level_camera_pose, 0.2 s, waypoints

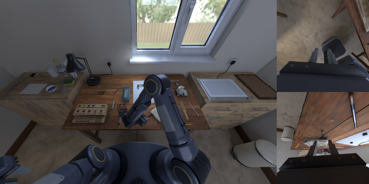R 62 719 333, 55 71 44, -63 1 78, 37. L -473 497 -19, 0 100 0, 64 0 77, 31. Base. Head 0 50. Camera 781, 0 77 64, 100 0 0
R516680333555571544437501578037 L382624245500600500564500577031 B500500500 E500500

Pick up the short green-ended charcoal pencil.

R520685336556570544438500579023
